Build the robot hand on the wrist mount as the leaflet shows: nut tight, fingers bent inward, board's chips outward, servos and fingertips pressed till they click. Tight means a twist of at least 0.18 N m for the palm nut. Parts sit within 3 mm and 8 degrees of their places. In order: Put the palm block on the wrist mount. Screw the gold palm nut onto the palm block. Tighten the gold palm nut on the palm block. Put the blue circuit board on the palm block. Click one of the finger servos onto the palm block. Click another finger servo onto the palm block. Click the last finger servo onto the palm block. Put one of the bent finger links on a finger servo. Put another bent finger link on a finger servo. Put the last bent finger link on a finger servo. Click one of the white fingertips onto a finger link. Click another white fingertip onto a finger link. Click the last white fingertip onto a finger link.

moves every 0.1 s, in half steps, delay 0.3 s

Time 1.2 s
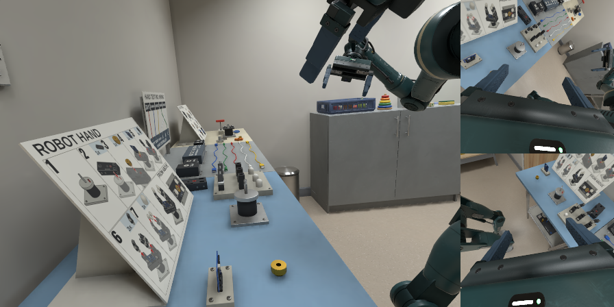C513 R589501451455564438411471535110e672515486 L536490339482561578574456551110e585511262

hold
R500506500 L500506500
R500518500e500518500 L500518500e500518500
R500532500e498532501 L500532500e498532501
R500534500e497536502 L500534500e498536501
R500522500e498524501 L500522500e498524501
L500508500
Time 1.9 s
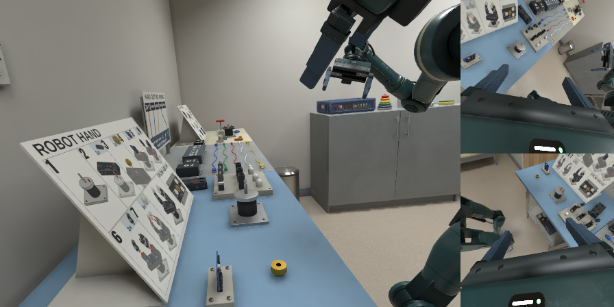C513 R589506451455564438411471535110e672519486 L536494339482561578574456551110e585515262

hold
hold
hold
hold
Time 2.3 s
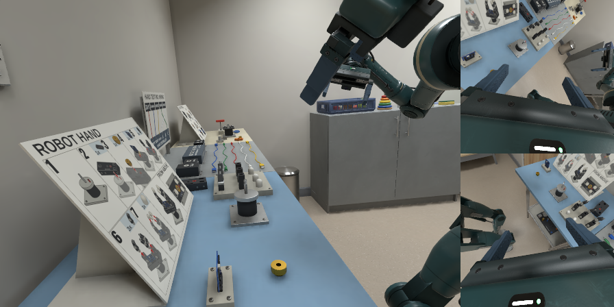C513 R589508451455564438411471535110e672522486 L536497339482560578574456551110e585518263

B501499500
B503496501
B506490504
B510484506
B514479507
B518474509
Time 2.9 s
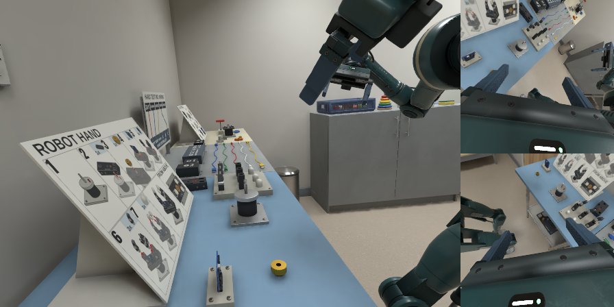C513 R589508452455564438411471535110e671522487 L536497340482560578574456551110e584518263

B520470510
B522468511
B523466512
B524465513
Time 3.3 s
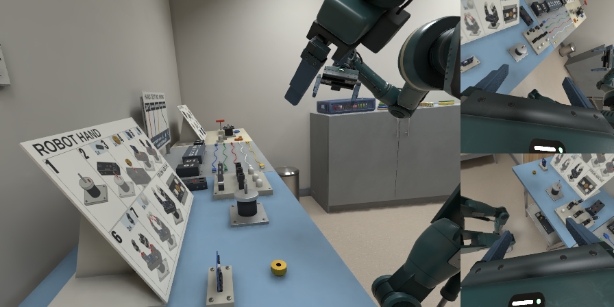C513 R582508459456564437410471533110e664522496 L531497346481560577573456553110e581518271

B524464513
B524465512
B522467511
B520470510
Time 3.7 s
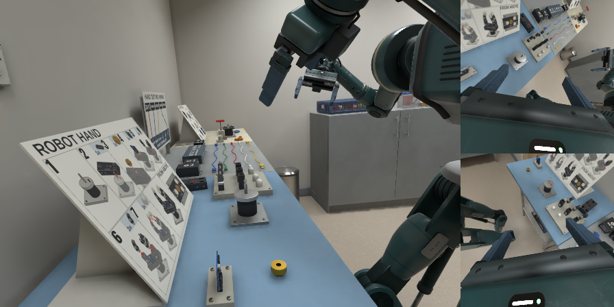C513 R568508474459564435409471530110e646522515 L522497359478561576571456555110e574518287

B518474510
R500500500 B515478508
B511483506
B508488504
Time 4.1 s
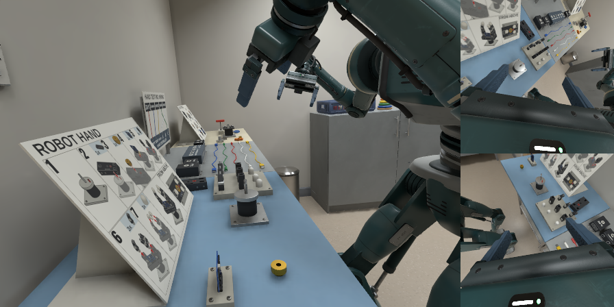C513 R557508484461564434408471527110e636522526 L515497368475561576569456558110e570518296

B504494502
hold
hold
hold
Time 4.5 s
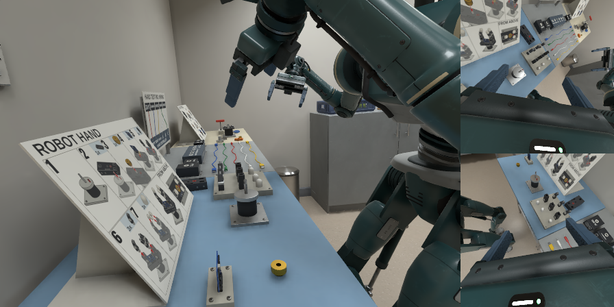C513 R549508491462564433408471525110e628522534 L510497374474561575568456559110e566518303

hold
R497502500
R489506495502504499500 L501506494497498500500
R481510494502506499500 L503512490494496502500
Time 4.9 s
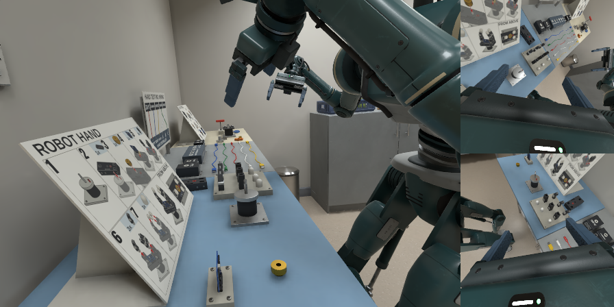C513 R550508490462564433408471525110e628522534 L510497373474561575568456559110e566518302

R485508493502506499500e486510498 L503510493496496501500
Re475530489
Re469538485 L500500500
Re466538483
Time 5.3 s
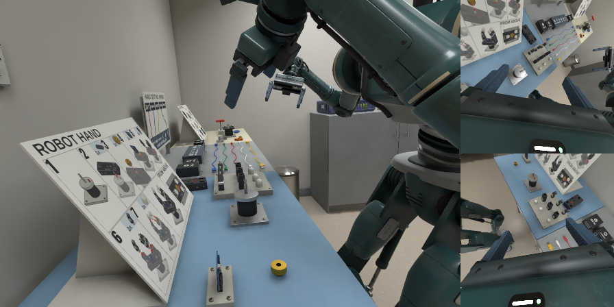C513 R547510490461565435408472527110e626522535 L510499372472562573567458561110e568518301

Re464538481
Re463536480
R497502500499500498474e462534478 L502500499498500501460
R471514491500508497500e469518488 L505514486492494503460
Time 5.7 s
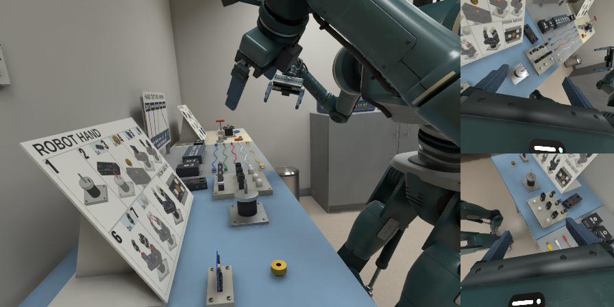C513 R547510490460565436408471528110e619530531 L510499372472562573567458562110e568518301

R440530482503520493500 L509532471484484502460
R420542471504528492500 L514544458477478502460
R411548463506532491500 L517550451474476502460
R408550458505532489500 L517552448472476503466
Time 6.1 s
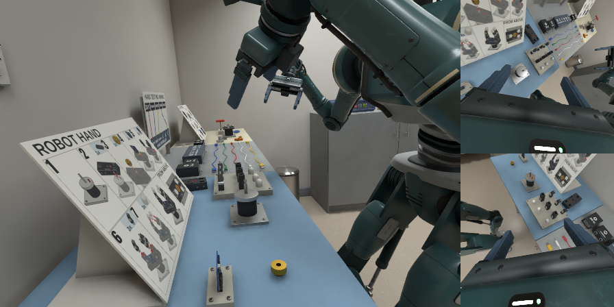C513 R544511489459565436409473530098e614535528 L510500371470564571566460564097e569518300

R407548456503534490500 L519552447471476501500
R409548459503534490500e430464516 L520552449472476498500
R410548461502534489500e416484496 L518552450472476495500
R408548461499534488500e408502478 L516548454475478496500
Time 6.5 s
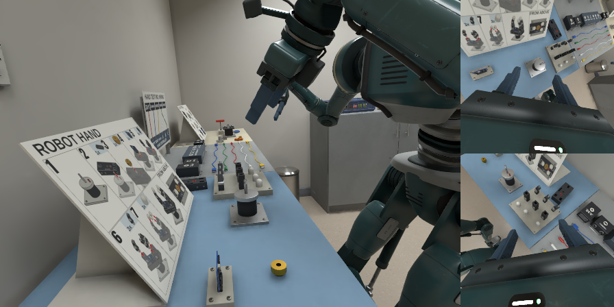C513 R526521481452571448415479549084e607529533 L514510361458575552554475580061e579517293

R406548459500534490500 L516546461478480496500
R406548459500536490500 L512538472482484496500
R406548459497536490500 L506526484488490497500
R408552461497534490500 L501512494493494497500
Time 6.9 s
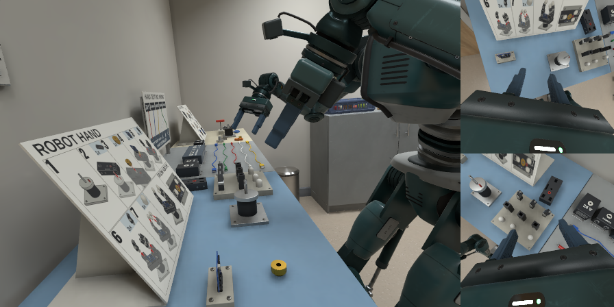C513 R506532473448576462429485568084e589524532 L518521350453584527538492592045e586514288

R409554459497534490500 L502504499
R410556461496534488500 L500500500500500500500
R411558463496534488500
R419562467496534491500
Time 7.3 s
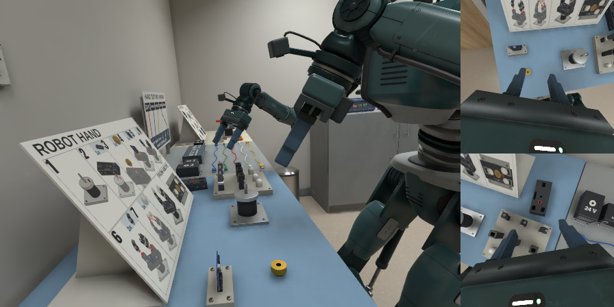C513 R483543463447581477450492586084e567533513 L519527346453587515530500595045e588514287

R432562470495530494500
R452552481496524495500
R473538490498516497500
R489524495499508498500
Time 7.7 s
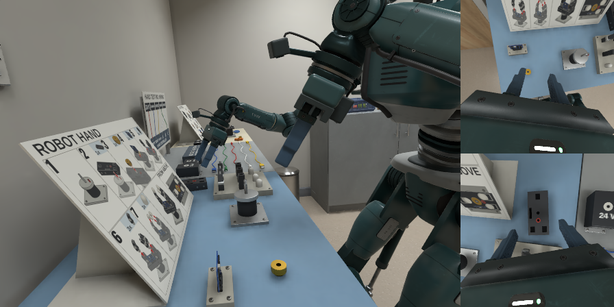C513 R465556456449585487472498596084e555533496 L519527346453587515530500595045e588514287

hold
R500502500
hold
hold
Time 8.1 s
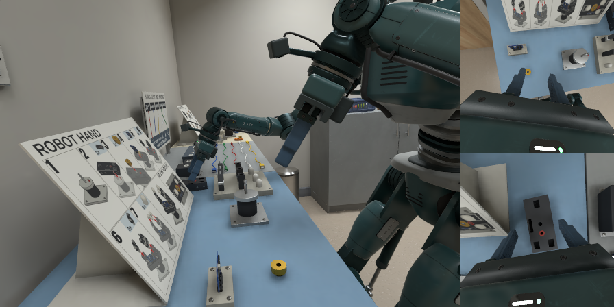C513 R460563453450586491481500598084e553534492 L519527346453587515530500595045e588514287

R497504502
R494510505
R492512506499502498500
R490512507
R492516506
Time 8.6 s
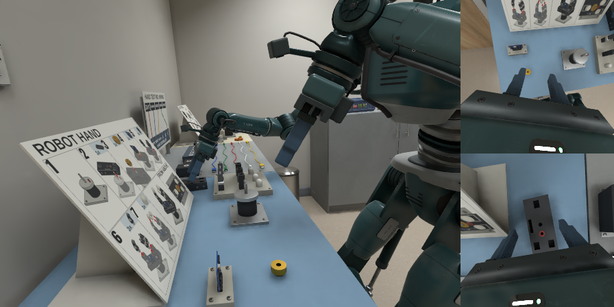C513 R459563454450586491481500598084e553534491 L519527346453587515530500595045e588514287

R494520502
R494522499
R494522499
R496520498
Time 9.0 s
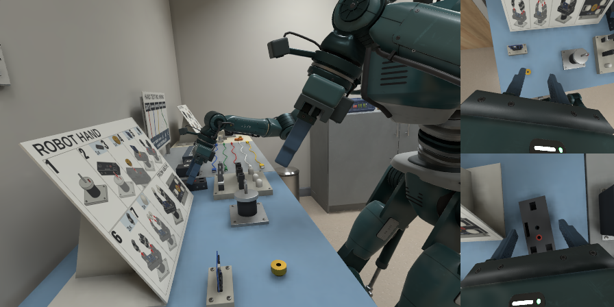C513 R458567455451587490482501598084e553534491 L519527346453587515530500595045e588514287

R496516498
R497510500
hold
hold
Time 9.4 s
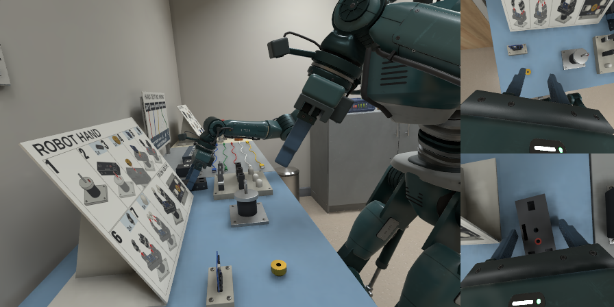C513 R457571455451587491482501598084e553534490 L519527346453587515530500595045e588514287

R502500499500500500460
R500500500500500500460
R500500500500500500460
R500500500500500500460
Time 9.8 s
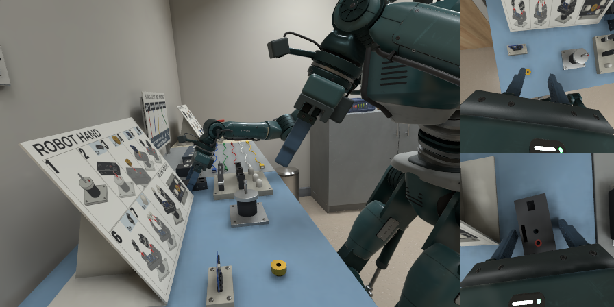C513 R456572455451586491482501598084e552534489 L519527346453587515530500595045e588514287

R500500500500500500460
R500500500500500500490
R500500500500500500490
R500500500500500500490
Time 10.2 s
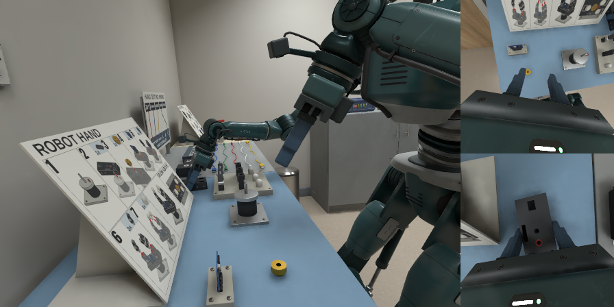C513 R456572455451586491482501598058e552534489 L519527346453587515530500595045e588514287

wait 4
R500490500500498500500
R500480500500494500500
R502462499500484503500
R506452501498476501500
R511446505500468500500
R515446504500464500500
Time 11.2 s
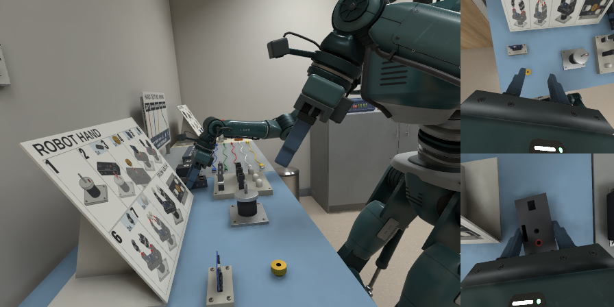C513 R457568454451586488477501597058e552533491 L519527346453587515530500595045e588514287

R521448505500462500500
R524452502500462500500
R528460497500462500500
R532466489500462500500
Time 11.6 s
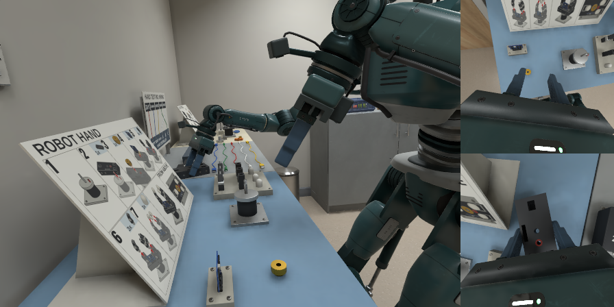C513 R460557455456586476452500588058e552529497 L519527346453587515530500595045e588514287

R534468478500462500500
R535472467500462500500
R538476453500462500500
R540480442500464500500
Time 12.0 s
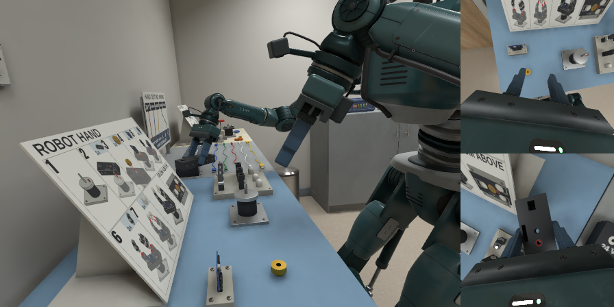C513 R466550454463586465432500573058e552527501 L519527346453587515530500595045e588514287

R541482426499462498500e486502471
R541484416499462498500
R542486411500462500500
R542490408500462500500
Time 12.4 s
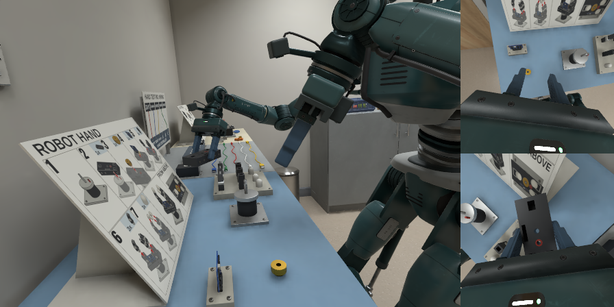C513 R475545441476586456412500548058e550526499 L519527346453587515530500595045e588514287

R542494408500462500500
R543496412500464500500
R541500426500466500500
R533504444498470501500
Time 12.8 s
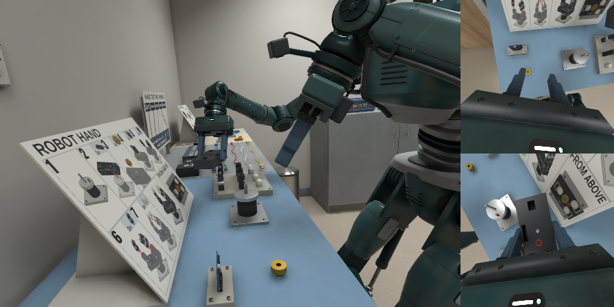C513 R484543421489586451402500521058e546525489 L519527346453587515530500595045e588514287

R523508466498478501500
R513510483500488500500e501508484
R504506495500494500500
hold
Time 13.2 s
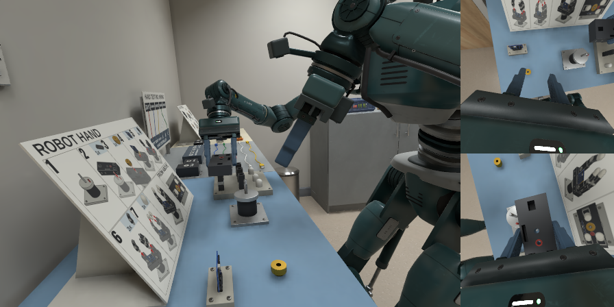C513 R491544409499586450400500501058e544524483 L519527346453587515530500595045e588514287

hold
hold
R513496491
R526496478
R546496462
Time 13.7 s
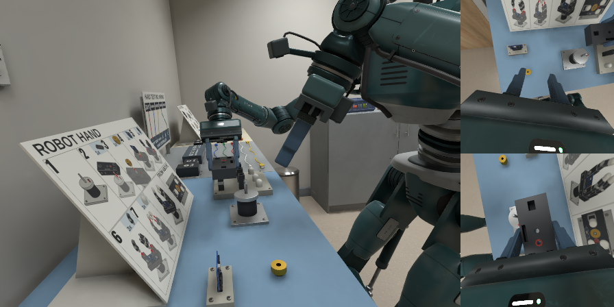C513 R492545407501586450400499496058e544525481 L519527346453587515530500595045e588514287

R558496451499500498500
R550504459
R531512475
R515514489
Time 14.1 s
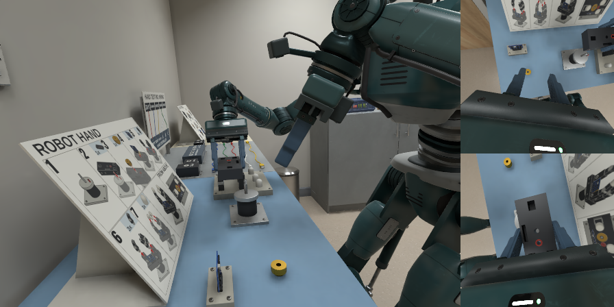C513 R497544403501587450400499496058e545527480 L519527346453587515530500595045e588514287

R505514496
R500514500
R498518501
R500522500
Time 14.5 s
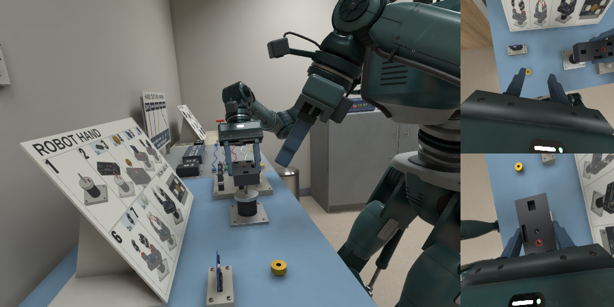C513 R505547397502586450400500496058e547530478 L519527346453587515530500595045e588514287

R500524500
R500524500
R500524500
R501520502
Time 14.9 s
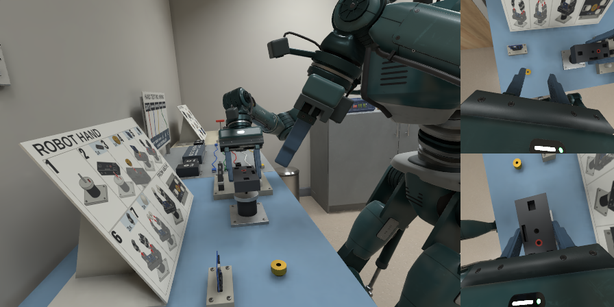C513 R505551397502586450400500496058e548531479 L519527346453587515530500595045e588514287

R500516500
R500508500
hold
hold
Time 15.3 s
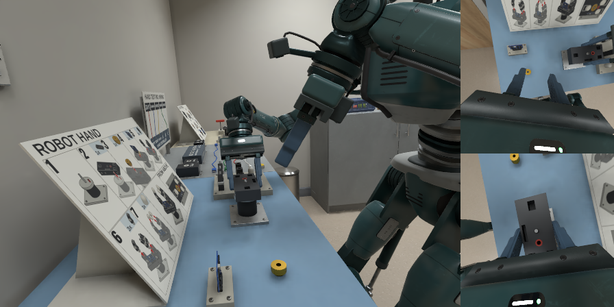C513 R504557397502586450400500496058e549534479 L519527346453587515530500595045e588514287

R500500500500500500516
hold
hold
hold
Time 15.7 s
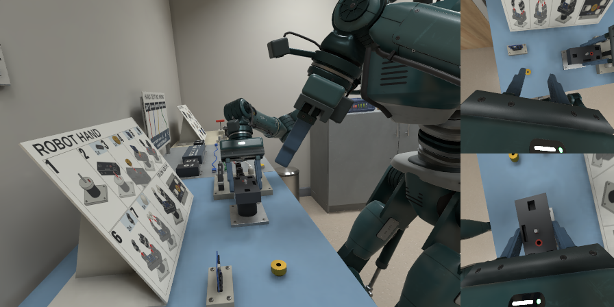C513 R504557397502586450400500496059e549534479 L519527346453587515530500595045e588514287

R500494500 L500502500500498500500
R500484500e498498494 L499506498499494498500
R500472503500502500500 L498512497499486496500
R501468504500506500500 L496520495500476493500
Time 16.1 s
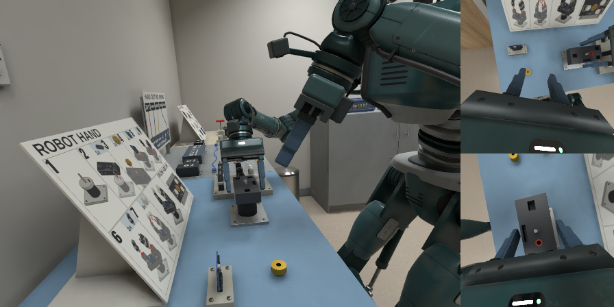C513 R504557397502586450400500496074e549534479 L519527346453587515530500595045e588514287

R500468517500514500468 L498526494499470491500
R497474534500526500500 L496528495497466490500
R498484548500534500500 L495530494499464488500e477502512
R500490554499536498500 L497532492499462488500e479496508
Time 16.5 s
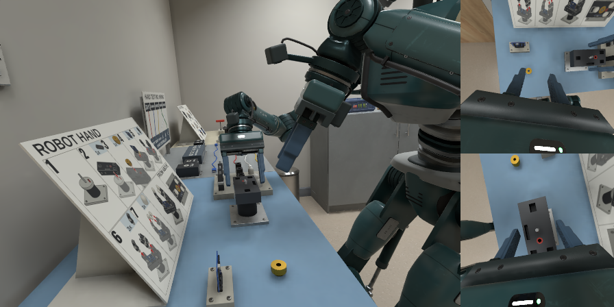C513 R505551397500586450400500500074e549532480 L519530345455589508517500599045e585517289

R499494557499536498500 L497532492500462490500e481490504
R498496558500536500500 L496532495502462489500e479486505
R498498558500536500500 L496530495503462488500e481486504
R499498557500536500500 L499530496503464488500e484488504
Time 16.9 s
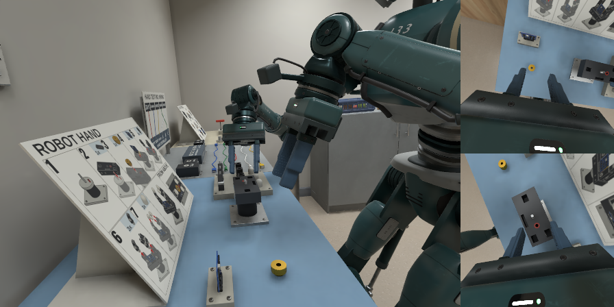C513 R504548408488586451403500524043e553535489 L518537344462592496490500599045e580516292

R500500559500536500500 L499532496503464490500e485494506
R499500560498538501500 L498532497503462490500e485492503
R499504560500538500500 L498530497506462491500e486496508
R499502560500536500500 L498530497507464490500e491506509
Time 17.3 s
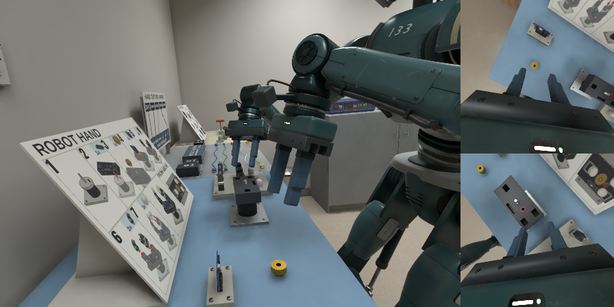C513 R504547421475586456413500550042e559537498 L518544343472595488463500593045e576514293

R499502560500536500500 L498532497507464490500e493506507
R500504562500536500500 L498532497507462493500e490498507
R500506562500538500500 L496530498507462493500e494502505
R500506562500538500500 L497530500510464493500e497510507
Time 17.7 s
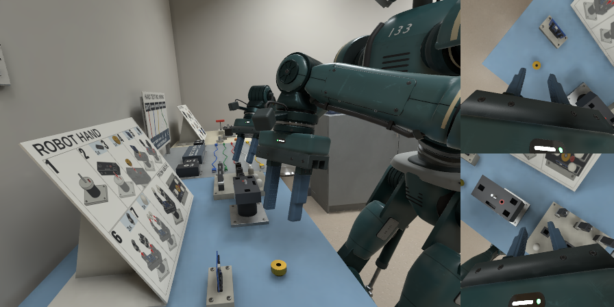C513 R504547432464586463428500569042e565538504 L517550342481597486441500581045e574514294

R499506560500536500500 L497530500510464493500
R500508562501536502500 L497530500510462493500
R502510560501536502500 L497530500511462495500
R502510560500536500500 L497530500509464496500
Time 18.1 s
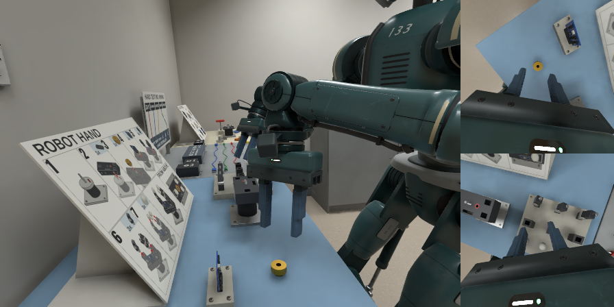C513 R504549445455585474450501587042e571539510 L517557342491599488421500561045e573515295

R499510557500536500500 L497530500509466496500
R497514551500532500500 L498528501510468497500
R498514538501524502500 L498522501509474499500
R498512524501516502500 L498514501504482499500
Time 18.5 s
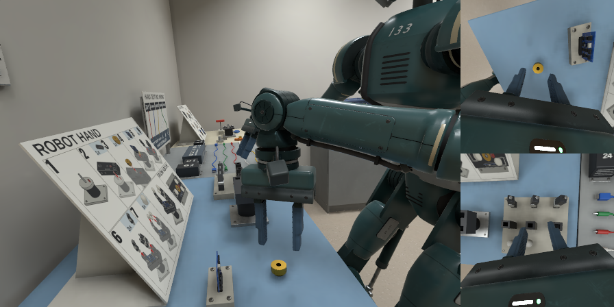C513 R504551460449585488479500598042e579539516 L516564342499600494406501534045e574519297

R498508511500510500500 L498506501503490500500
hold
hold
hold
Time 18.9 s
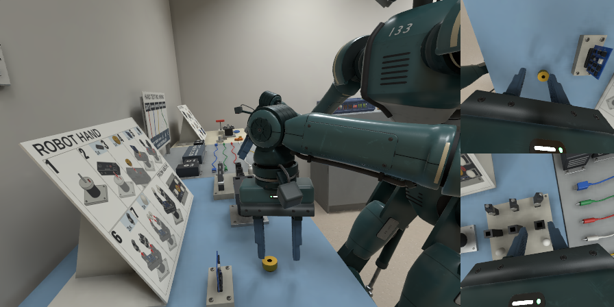C513 R504553467447585497495500600042e582539517 L516568342500600499401500517045e575521297

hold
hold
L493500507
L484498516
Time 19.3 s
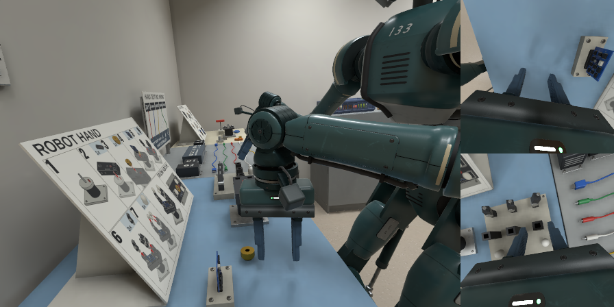C513 R504553468447585497496500600042e582539517 L516568342500600500401500516045e575521297

L469492529
L459486542
L456490544
L460498541
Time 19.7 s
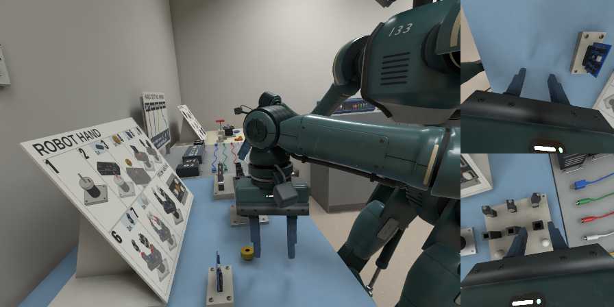C513 R504553467447585497496500600042e582539517 L513568344500600500401500516045e574522299

L474508526
L488514514
L495510504
hold
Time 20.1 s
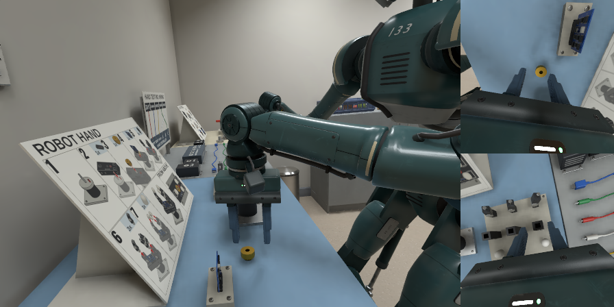C513 R504553468447585497496500600042e582539517 L505567353500600500401500516045e564522307

hold
L499506498
L498510497
L498514497
L499514498
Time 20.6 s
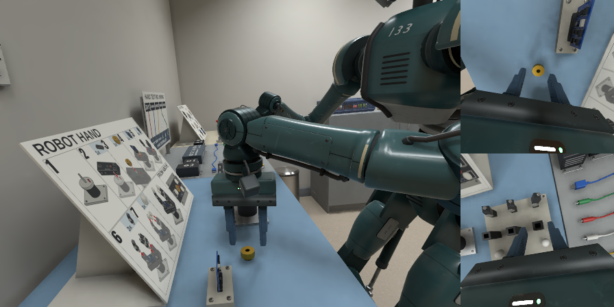C513 R504553467447585497496500600042e582539517 L504568354500600500401500516045e563523309

L499516498
L499518498
L500518500
L500514500
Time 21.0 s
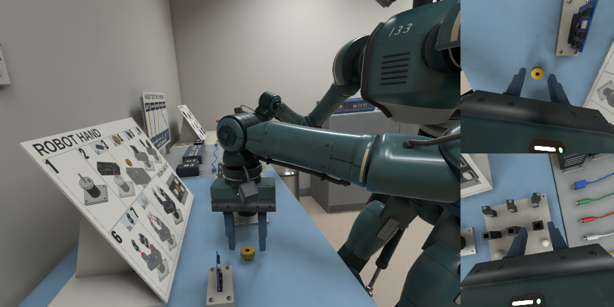C513 R504553467447585497496500600042e582539517 L503571353500600500401500516045e564524309

L500508500
hold
hold
L500500500500500500460
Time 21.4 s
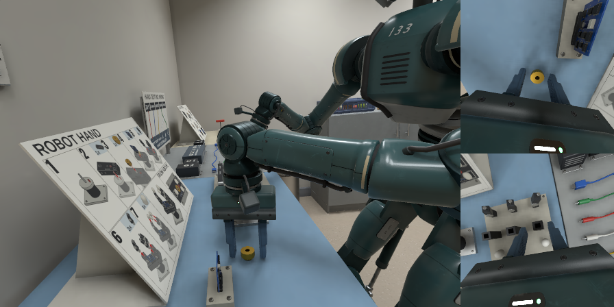C513 R504553468447585497496500600042e582539517 L503575353500600500401500516045e564525310

L500500500500500500460
L500500500500500500460
hold
hold
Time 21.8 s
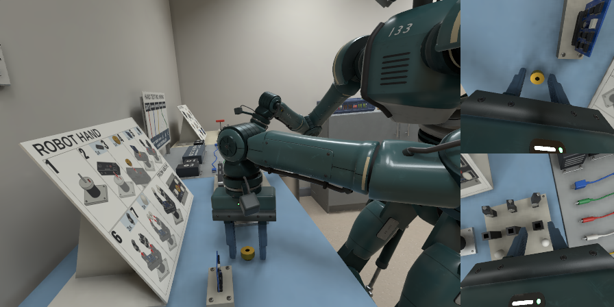C513 R504553468447585497496500600042e582539517 L503575353500600500401500516036e564525310

hold
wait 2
L498486501500498500500
L500470503
L500448517500494500500
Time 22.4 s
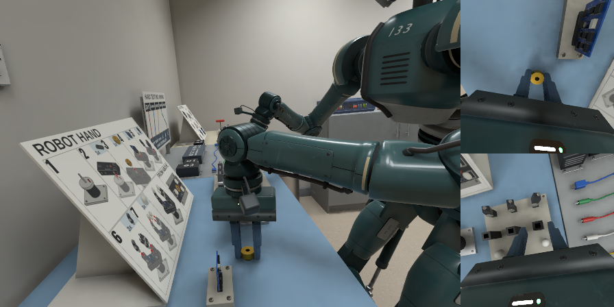C513 R504553468447585497496500600042e582539517 L503575353500600500401500516024e564525310

L502432533500490500500
L504424556500486500500e461464518
L505426573499486498500e451444521
L506432584499486498500e446440531
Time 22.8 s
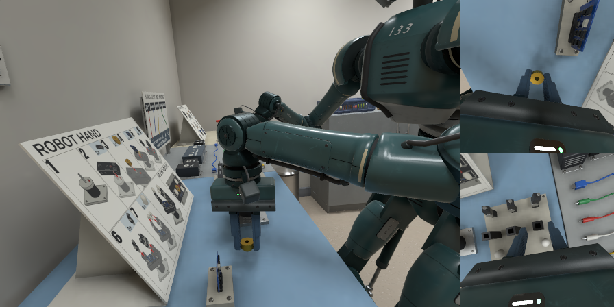C513 R504553467447585497496500600042e582539517 L503567356500600500401500513024e561522311

L507440591500484500500e449446542
L506450597502484499500e453456554
Re502506496 L507460599502486499500
L506480590500488500500
